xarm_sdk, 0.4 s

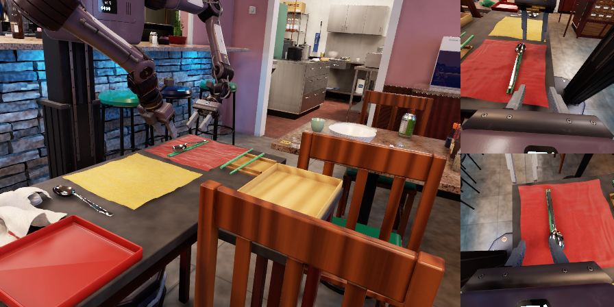R 278 73 63, -1 53 -85, 100 1 0, 48. L 255 262 48, 1 -82 -57, -100 -1 0, 48. Base. Camera 987 -743 379, -47 82 -33, 85 52 8
right.set_servo_cartesian([277.8, 72.9, 63.3, -179.9, -32.3, 90.3])
right.set_gripper_position(371)
left.set_servo_cartesian([254.6, 262.0, 47.5, -179.8, -55.2, -89.8])
left.set_gripper_position(372)
base.move(0.0, 0.0, 0.0)

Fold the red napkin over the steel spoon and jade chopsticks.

right.set_servo_cartesian([262.2, 46.6, 54.1, -179.5, -47.3, 90.0])
left.set_servo_cartesian([253.0, 255.1, 30.8, -179.6, -55.1, -89.8])
base.move(0.1, -0.1, 0.0)
